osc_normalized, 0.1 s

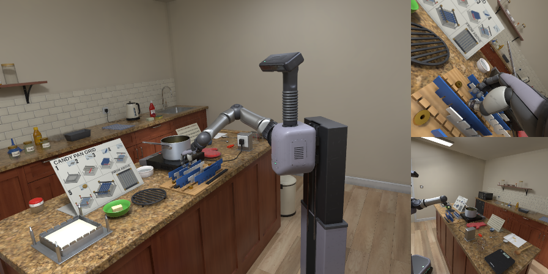R 525 -277 119, 11 -8 -99, 77 -62 14, 14, tips 13 26 105, 20 53 105, 6 53 105, -8 34 56. Base. Camera 513 1177 657, -7 -96 -26, -99 9 -8

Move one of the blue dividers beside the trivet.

[0.000, 0.000, 0.000, 0.000, 0.000, 0.000, 0.65, 0.000, 0.000, 0.000, 0.000, 0.000, 0.000, 0.000, 0.000, 0.000, 0.000, 0.000, 0.000, 0.000, 0.000, 0.000]
